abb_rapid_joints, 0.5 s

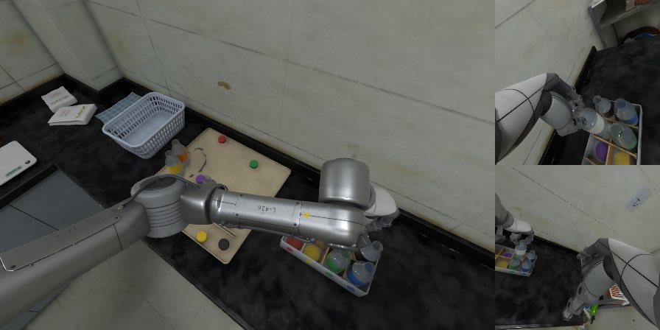R joints 81 56 -44 100 -113 96 -126, 631 -152 1206, 0 0 -100, 100 0 0, 104, tips 9 -10 133, 25 112 135, 7 113 135, -11 113 131. L joints 57 28 -46 82 41 -68 29, 789 83 947, 3 0 -100, -91 42 -2, 18, tips 16 -32 134, 27 -65 135, 7 -67 135, -11 -46 60. Torso joints 746. Base. Camera 451 71 1470, 33 50 -80, 81 -58 -3
T_ROB_R: MoveAbsJ [81.4,56.4,-43.8,100.4,-113.0,96.5,-125.8], vmax, fine, tool0;
T_ROB_R: g_MoveTo 103.7;
T_ROB_R: Set_thumb [8.8,-9.9,133.1];
T_ROB_R: Set_index [24.9,112.2,134.9];
T_ROB_R: Set_middle [6.5,112.7,135.3];
T_ROB_R: Set_ring [-11.4,113.1,131.4];
T_ROB_L: MoveAbsJ [56.7,28.4,-45.9,82.4,41.5,-68.1,28.6], vmax, fine, tool0;
T_ROB_L: g_MoveTo 17.6;
T_ROB_L: Set_thumb [15.6,-32.3,133.6];
T_ROB_L: Set_index [26.8,-64.9,135.1];
T_ROB_L: Set_middle [7.1,-67.3,135.0];
T_ROB_L: Set_ring [-10.8,-46.2,60.3];
Set_torso [745.6];
Set_base [0.0,0.0,0.0];

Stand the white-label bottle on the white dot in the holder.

T_ROB_L: MoveAbsJ [53.2,26.6,-47.3,79.5,38.0,-62.9,28.0], vmax, fine, tool0;
T_ROB_L: g_MoveTo 2.8;
T_ROB_L: Set_thumb [15.6,-56.4,125.0];
T_ROB_L: Set_index [24.4,-54.4,131.3];
T_ROB_L: Set_middle [5.9,-54.5,129.3];
T_ROB_L: Set_ring [-10.7,-45.4,60.9];
